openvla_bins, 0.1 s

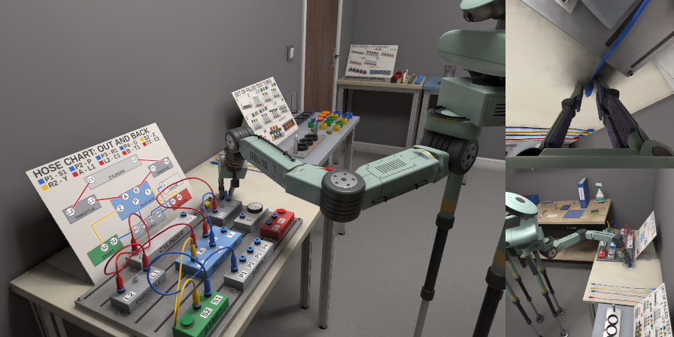R -90 74 1224, -22 65 73, -97 -6 -24, 22. Base. Camera 579, -3 -92 -40

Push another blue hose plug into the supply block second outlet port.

128 128 128 128 128 128 0 128 128 128
